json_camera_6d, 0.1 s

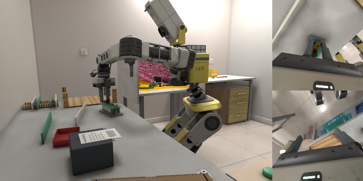R -30 -111 1295, 2 99 17, 0 17 -99, 110. L -167 49 1015, 2 99 16, 76 -12 64, 28. Base. Camera 1022, -2 -99 -17
{"right": {"position": [-0.030, -0.111, 1.295], "rotation": [1.000, -0.020, 0.002, 0.005, 0.168, -0.986], "gripper": 0.110}, "left": {"position": [-0.167, 0.049, 1.015], "rotation": [-0.648, -0.115, 0.753, 0.761, -0.119, 0.637], "gripper": 0.028}, "base": [0.000, 0.000, 0.000]}

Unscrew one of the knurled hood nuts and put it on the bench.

{"right": {"position": [-0.030, -0.111, 1.295], "rotation": [1.000, -0.020, 0.002, 0.005, 0.168, -0.986], "gripper": 0.110}, "left": {"position": [-0.165, 0.049, 1.016], "rotation": [-0.269, -0.156, 0.950, 0.963, -0.059, 0.263], "gripper": 0.028}, "base": [0.000, 0.000, 0.000]}
